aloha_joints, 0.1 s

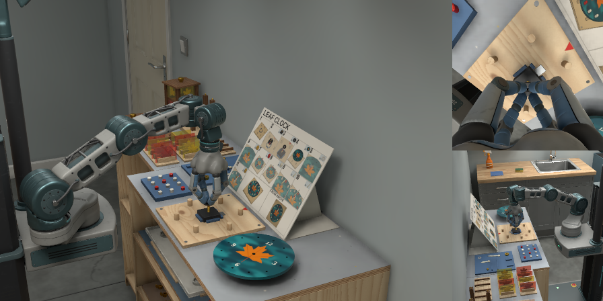R joints 124 -134 57 35 73 90 25, 438 -121 68, -3 0 -100, 5 -100 0, 12, tips 0 -15 156, 16 0 156, 0 16 156, -15 0 156. Torso joints 585. Base. Camera -187 -1594 871, 39 84 -38, 91 -42 0
[2.157, -2.343, 0.988, 0.615, 1.272, 1.577, 0.432, 0.08, 0.000, -0.015, 0.156, 0.016, 0.000, 0.156, 0.000, 0.016, 0.156, -0.015, 0.000, 0.156, 0.585, 0.000, 0.000, 0.000]

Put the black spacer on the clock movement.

[2.186, -2.364, 1.026, 0.576, 1.280, 1.576, 0.416, 0.00, 0.000, -0.007, 0.152, 0.002, 0.000, 0.148, 0.000, 0.002, 0.149, -0.001, 0.000, 0.149, 0.585, 0.000, 0.000, 0.000]
